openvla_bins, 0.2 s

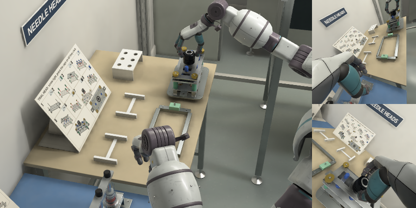R 158 -241 2100, 0 76 65, -100 -4 5, 50, tips 21 23 153, 34 93 155, 9 93 156. L -30 209 1543, 3 77 64, 52 53 -67, 38, tips 21 -29 153, 34 -87 154, 9 -87 154. Base. Camera 1349, -3 -77 -64

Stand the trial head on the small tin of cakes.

128 128 128 128 128 128 106 128 127 127 128 129 128 128 128 128 128 128 128 128 128 128 82 128 128 128 128 128 128 128 128 128 128 128 128
